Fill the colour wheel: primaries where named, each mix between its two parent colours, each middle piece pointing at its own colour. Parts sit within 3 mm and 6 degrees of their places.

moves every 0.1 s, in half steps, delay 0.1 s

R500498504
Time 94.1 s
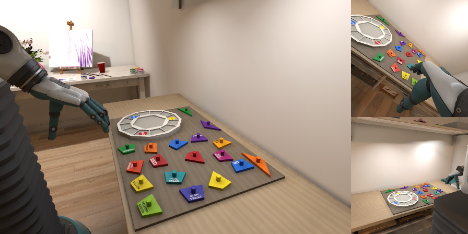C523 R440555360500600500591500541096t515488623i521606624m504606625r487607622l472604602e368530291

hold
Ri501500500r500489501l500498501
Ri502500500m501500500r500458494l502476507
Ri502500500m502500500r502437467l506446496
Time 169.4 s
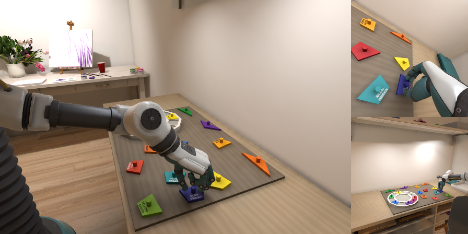C523 R508593352500600500600500504020t515529625i524564625m506564625r490540566l479539560e407522334

R496504499t500506500i500495500m500495500
R494498501t500506500i500495500m500495500
Rt500506500i500495500m500495500
Rt500506500i500495500m500495500
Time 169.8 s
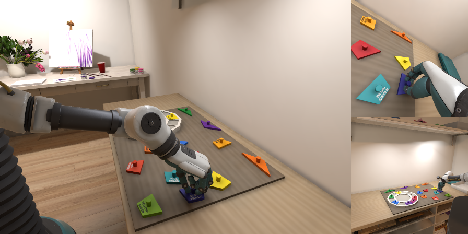C523 R508594352500600500600500504007t515536625i524558626m506558626r490540566l479539560e407523335

R497494500t500502499i500499500m500499500
R497486500t500504498i500499499m500499499r500500499l500500499
R496472502r500500498
R490452510500496500500t500503499l500500498
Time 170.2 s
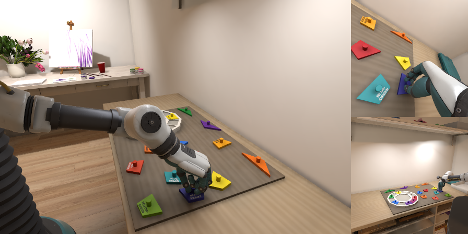C523 R508593352500600500600500503005t515537624i524558625m506557625r490540565l479539559e407522333

R481438526500492500500
R461442561502482501500
R438456596502472501500
R421474623502464504500
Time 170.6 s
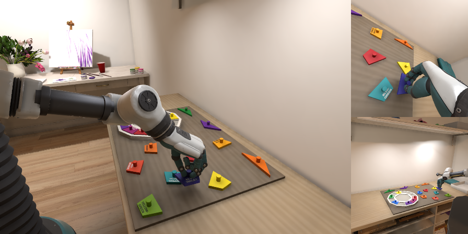C523 R502583362500600500599500514005t515537625i524558625m506557625r490540564l479539558e408510324

R413486637502460504500
R412494641504458505500
R412498641505458504500
R413496640505458504500
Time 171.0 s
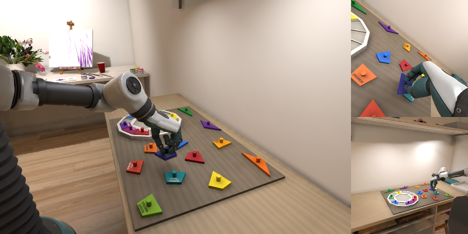C523 R487582387497600501592502539005t515537625i524558625m506557625r490540564l479539558e406514324

R412496641505458504500
R412496641505458504500
R413498640503458502500
R415496638503458502500
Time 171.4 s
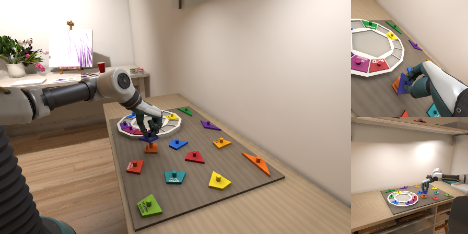C523 R470582414495600502578503562005t515537625i524558625m506557625r490540564l479539558e400533337

R413496640505458504500
R413496640505458504500
R415498638506460502500
R417498635506460502500
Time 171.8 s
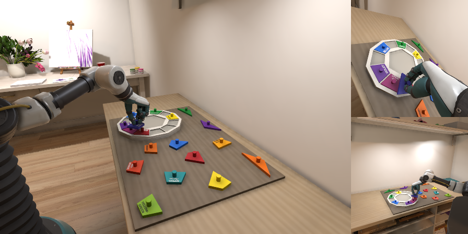C523 R454582440492600504558502581005t515537625i524558625m506557625r490540564l479539558e391548360

R421498626506462502500
R434496605504468501500
R450498580503476500500
R468504548502486501500
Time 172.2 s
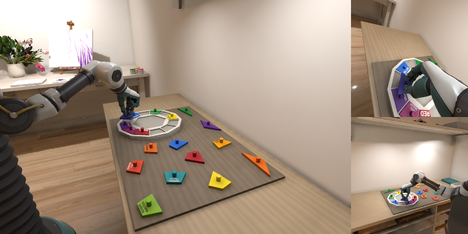C523 R442583461491599504540500592005t515537625i524558625m506557625r490540564l479539558e383552381

R482510524502492501500
R493516507
R497514500
R498512499
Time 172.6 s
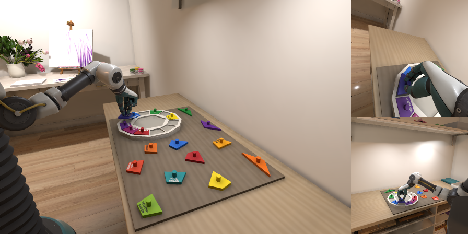C523 R440585464490599504537500593005t515537625i524558625m506557625r490540564l479539558e382552384

R498508499
R497504500
hold
hold
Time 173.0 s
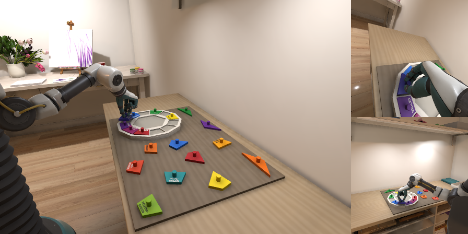C523 R440587464490599505537499593005t515537625i524558625m506557625r490540564l479539558e381552384

hold
hold
hold
hold
hold
R498498499
hold
hold
R498496499
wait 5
R498502499497500500500
R498508499494500501500
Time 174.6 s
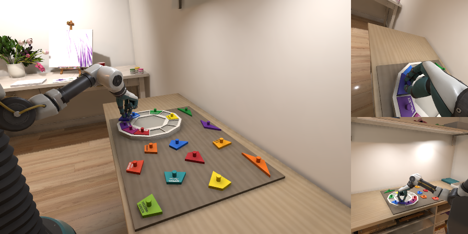C523 R440587464490599504537500593005t515537625i524558625m506557625r490540564l479539558e381552384

R498510499
R498508499
R503502500
R506502499500500497500
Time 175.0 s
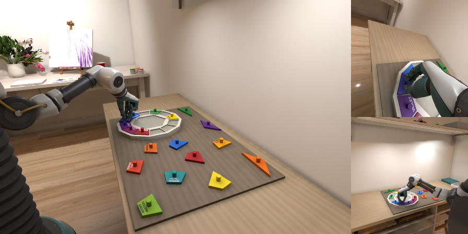C523 R440590463489599502537502593005t515537625i524558625m506557625r490540564l479539558e381552385

R500502500498500486500
R493506500496500478500
R490504500498500479500
R493500500498500489500
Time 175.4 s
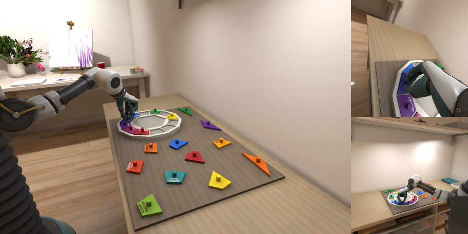C523 R440591464499600501537500593005t515537624i524558625m506557625r490540564l479539558e377554385

hold
hold
hold
R498494499t500501500
Rt499500500i500499500m500499500
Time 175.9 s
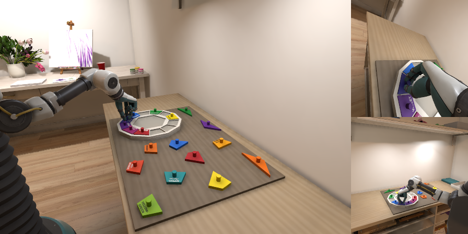C523 R440591464501600500537500593005t515537625i524558625m506557625r490540564l479539558e377554385

R498492499t500498500i500502500m500502500
R497492500t500496500i500505500m500505500
R497488500t500491500i500509500m500509500r500500501l500500501
R497482500t500493500m500507500
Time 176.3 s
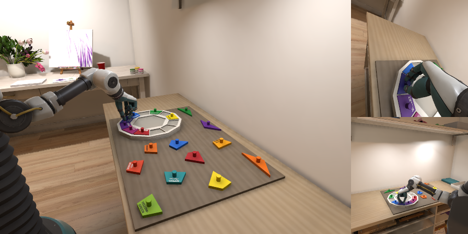C523 R440590463501600500537500593012t515534625i524561625m506560625r490540564l479539558e377554385

R498474499i500502500
R500466497m500501500r500500501l500500501
R504466491500498500500i499499500
R512470477500496500500
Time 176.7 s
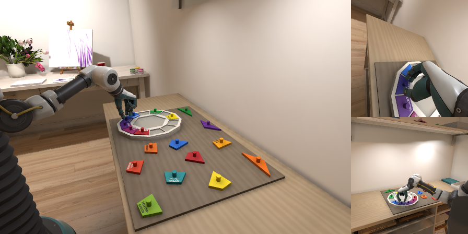C523 R441586463501600500537500593022t515528625i524565625m506566625r491540565l479539559e378553385

R532480446500492500500
R549490415500488500500
R565496389500482500500
R571498378500480500500
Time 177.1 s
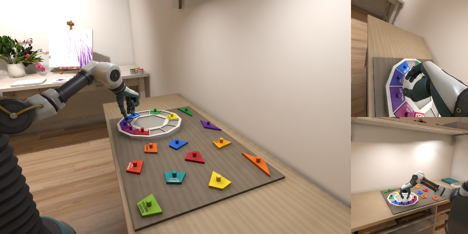C523 R447583452501600500531500595022t515528625i523566625m506566625r491540566l479539559e389550370

R573496375500480500500
R573496375499482502500
R571496378500482503500
R570496380502482501500
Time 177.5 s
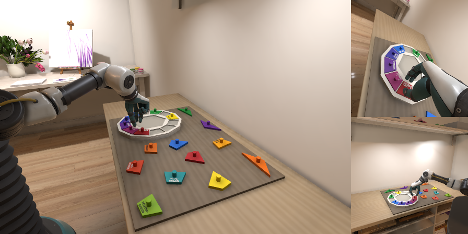C523 R461583429501600500519500598022t515528625i523566625m506566625r491540566l479539559e403535348

R563496393500484500500
R553496410500486500500
R532502442500490500500
R516512467500494500500
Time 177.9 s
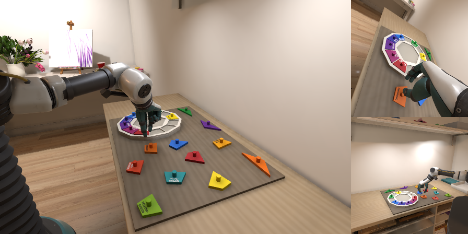C523 R473583410500600500509500600022t515528625i523566625m506566625r491540566l479539559e409523339

R504522488
R500526497
R497520500
R497512500
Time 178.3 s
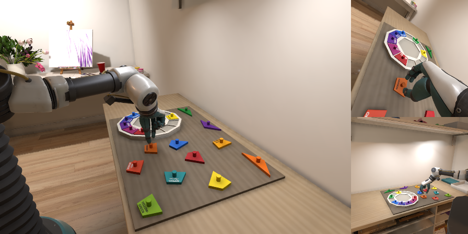C523 R475588407500600500507500600022t515528625i523566625m506566625r491540566l479539559e408526341

hold
hold
hold
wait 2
R498508503
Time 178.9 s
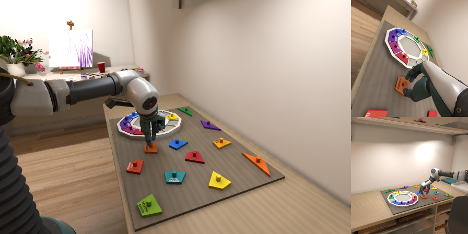C523 R475589407500600500507500600022t515528625i523566625m506566625r491540566l479539559e408526342

R498520506
R498526506499500502500
R498520503t500506500i500495500m500495500
R497512500
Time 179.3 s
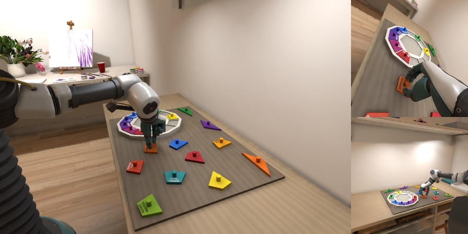C523 R475593408500600500507500600021t515529625i523565625m506565625r491540566l479539559e407529346

R497504500t500506500i500495500m500495500
Rt500505500i500495500m500495500
Rt500505500i500495500m500495500
Rt500505500i500495500m500495500
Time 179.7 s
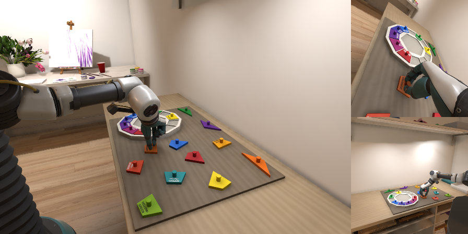C523 R475594408500600499507501600007t515536625i524558626m506558626r491540566l479539559e407530346

R497494500t500501500i500499500m500494500
R498486499t500504498i500498499m500499499
R499472502t500504498r500500499l500500499
R502454511501506498500
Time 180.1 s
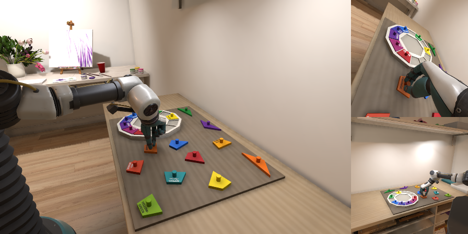C523 R475593408500600499507501600005t515537625i524557626m507557626r491540565l479539559e408529345

R507442527500518497500r499500498
R519446558497540493500
R532458592497560490500
R541476614498572489500
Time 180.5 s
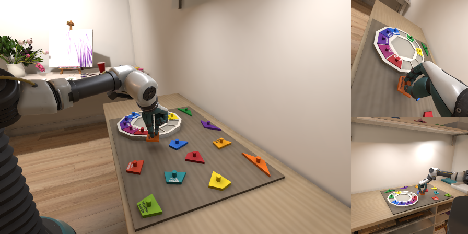C523 R479584417503600498528501596005t515537624i524557626m507557625r490540564l478539558e407531349

R545486622499576487500
R541494614499570487500
R533496598499560487500
R521500570501544488500
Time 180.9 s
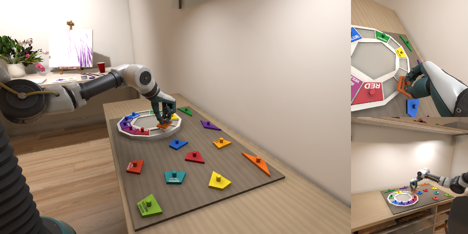C523 R487583437508600496567498574005t515537624i524557626m507557625r490540564l478539558e401540376

R511508543500528493500
R504514518501514496500
R501516506500504497500
R497514500
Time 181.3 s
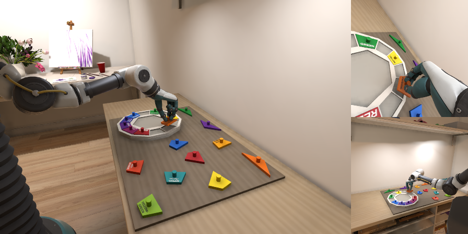C523 R489585443511599495576495565005t515537624i524557626m507557625r490540564l478539558e399540385

R494512501
R497506500
R497502500
R498498499
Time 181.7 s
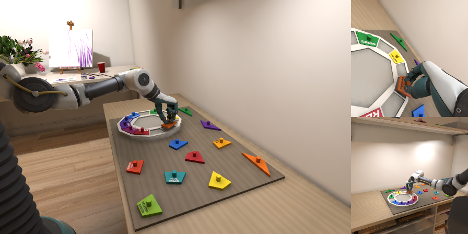C523 R489587443511599495576495565005t515537624i524557626m507557625r490540564l478539558e399540386

hold
hold
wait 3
R497500498502506501500
R496506495502510501500
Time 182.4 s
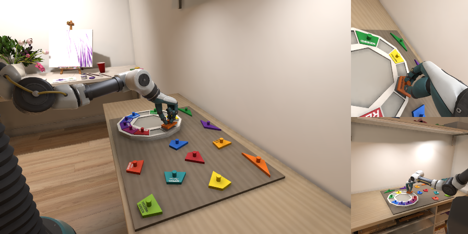C523 R489588443511599495576495565005t515537624i524557626m507557625r490540564l478539558e399540386

R495510496502510501500
R496508499
R493502503
R492498504502500501500
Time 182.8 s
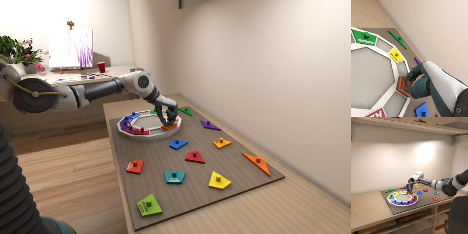C523 R489590443510599495579495561005t515537624i524557626m507557625r490540564l478539558e398541386

R494502501507500510500
R500504497514500518500
R504502495513500517500
hold
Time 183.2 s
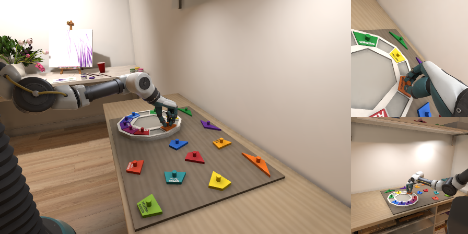C523 R488591443503600501580497560005t515537624i524557625m506557625r490540564l478539558e400539385

hold
hold
Rt501501500i500499500
R497494498t500499500i500499500m500499500
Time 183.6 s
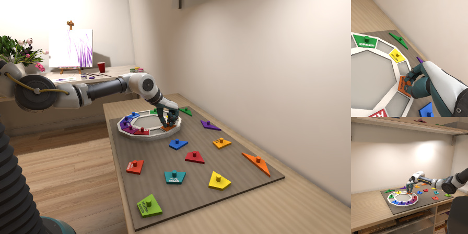C523 R489591443501600502580498561005t515537624i524557625m506557625r490540564l478539558e401539385

Rt500498500i500502500m500502500
R497492498t500496500i500505500m500505500
R497486500t500492500i500509500m500509500r500500501
R497480500i500507500m500507500l500500501
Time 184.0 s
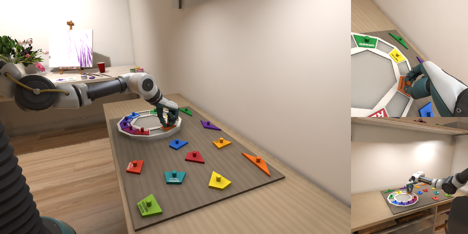C523 R489591443501600502580498561012t515534624i524561626m506561625r490540564l478539558e401539385

R497472500r500500502
R498466496i499500500m500501500
R499466487l501500501
R501470468
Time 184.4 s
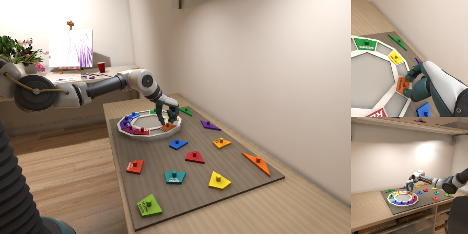C523 R489586443501600502580498561023t515528624i524566626m507566625r490540566l478539559e401539383

R504480426500498500500
R509490385500496500500
R514496352499496502500
R513496339499494502500
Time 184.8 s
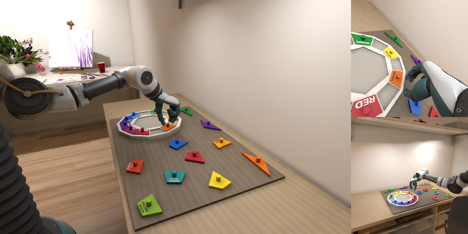C523 R490583428501600502579498562023t515528624i523565626m507566625r490540566l479539560e404538364

R513494332
R513496332499494502500
R513496332
R514496337497494500500
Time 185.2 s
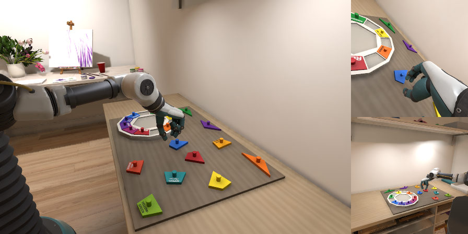C523 R493584397500600501576499565023t515528624i523565626m507566625r490540566l479539560e408522334

R511494355
R510496381
R504502419500498500500
R500510456
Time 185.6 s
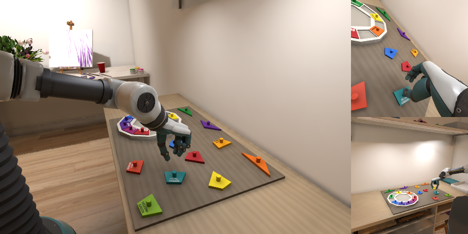C523 R496584371500600500575500566023t515528624i523565626m507566625r490540566l479539560e411501323

R496520485
R495526496
R496520502
R496510502
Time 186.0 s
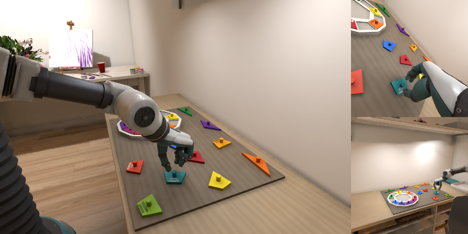C523 R496588367500600501574500567023t515528624i523565626m507566625r490540566l479539560e410507324

hold
hold
hold
hold
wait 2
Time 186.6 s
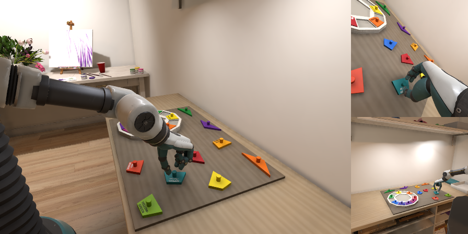C523 R496589367500600500574500567023t515528624i523565626m507566625r490540566l479539560e409508324

hold
R494494501
hold
hold
R496496502
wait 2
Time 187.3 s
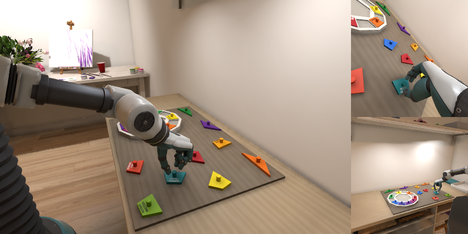C523 R496589367500600500574500567023t515528624i523565626m507566625r490540566l479539560e409507324

R496508505
R495520506
R495526506499500502500
R498520503t500505500i500494500m500495500
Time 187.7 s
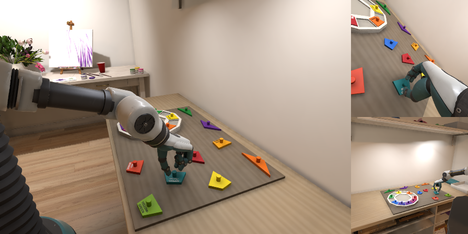C523 R496592368500600501574500567023t515528624i523565626m507566625r490540566l479539560e408513326

R499510502
R496504502t500505500i500494500m500495500
Rt500505500i500494500m500495500
Rt500505500i500494500m500495500
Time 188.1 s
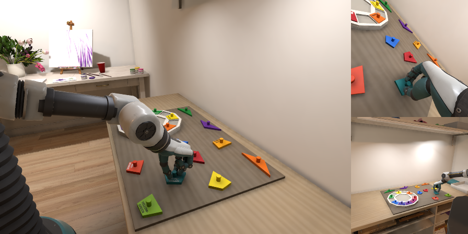C523 R496594368499600500574501567012t515533624i523559626m507561625r490540566l479539560e408515328

Rt500505500i500493500m500495500
R497496500i500494499
R498486499t501502499i500498499m500499499r500500499l500500499
R497472500
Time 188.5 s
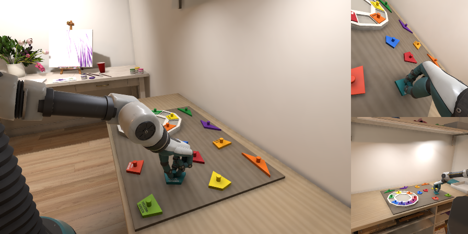C523 R496594368499600500574500567005t515535625i524553626m507557626r490540566l479539560e408515328

R495452511r500500498l500500498
R486440529501498498500
R475444566503492500500
R463456602503488500500
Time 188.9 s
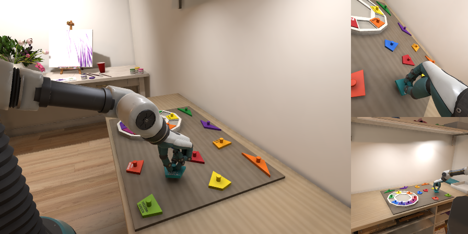C523 R495587371500600500574500568005t515535624i524554626m507558625r490540564l478539558e410505324

R453474629504486501500
R449488641504486501500
R449496646506484502500
R448496650506484502500
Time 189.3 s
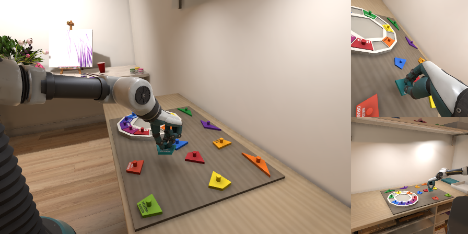C523 R487583395499600503567499574005t515535624i524554626m507558625r490540564l478539558e407519331

R449496648506484499500
R450496647506484499500
R450498647506484499500
R449496648506484499500
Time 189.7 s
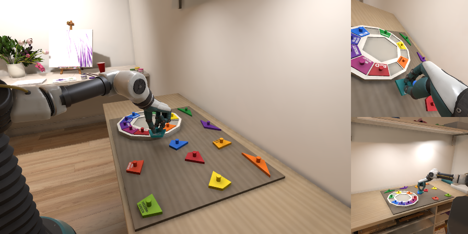C523 R478583422499600506559496580005t515535624i524554626m507558625r490540564l478539558e402537352

R449498646506484499500
R449496646506484499500
R449498646506484499500
R450496644506484499500
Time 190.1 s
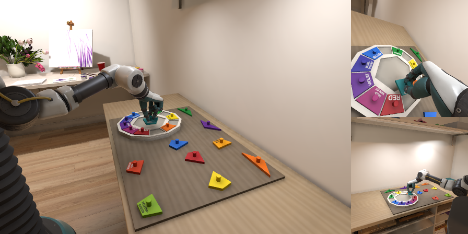C523 R469583450498600509551493586005t515536624i524554626m507558625r490540564l478539558e396544378

R452496638506486499500
R455494630506486499500
R460496609504488498500
R469496584504490498500
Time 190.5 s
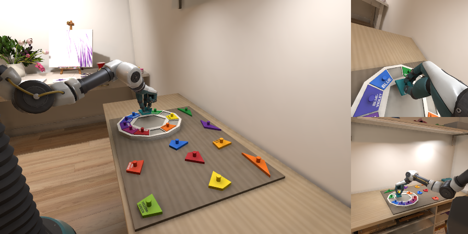C523 R460583476497599512542490590005t515536624i524554626m507558625r490540564l478539558e391541399

R479504549
R490510525
R495516506500500500500
R497514500
